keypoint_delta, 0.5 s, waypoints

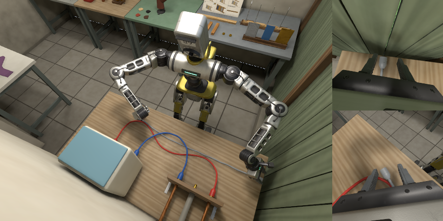R -280 1080 647, -30 79 54, 87 -1 49, 55. L 450 1079 187, 54 77 -34, -53 0 -85, 55. Base. Camera 1172, -7 86 51, 100 8 0

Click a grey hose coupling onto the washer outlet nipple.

R494504498510499513517500500 L500504496510500507501500512 B501500500
